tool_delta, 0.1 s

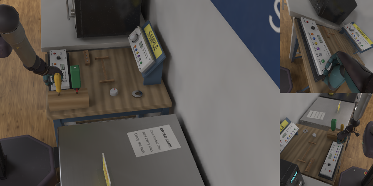R -373 1152 1389, -1 100 1, 62 0 79, 0, tips 18 35 106, 19 53 108, 6 43 69, -10 41 61, -21 40 56. Base. Camera 1209, 3 65 76, 100 -5 0

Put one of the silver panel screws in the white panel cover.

R499500507t500502499i500497499m500500501r500500500l500500500 B500500500
